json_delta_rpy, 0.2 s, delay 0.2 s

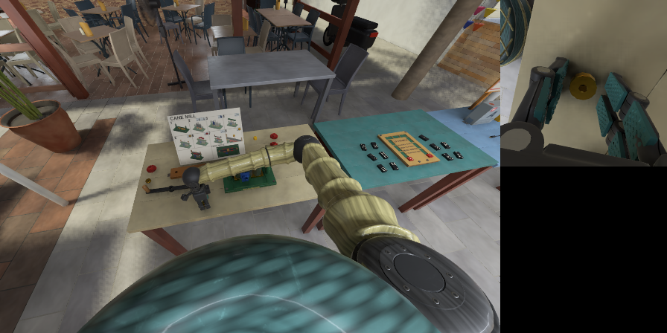R 600 85 21, 1 0 -100, 100 1 1, 46. Base. Head -17 51. Camera 123 -23 843, 60 -18 -78, -29 -96 0

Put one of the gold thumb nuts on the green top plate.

{"arm": {"position": {"x": -0.1, "y": -0.2, "z": -0.7}}}
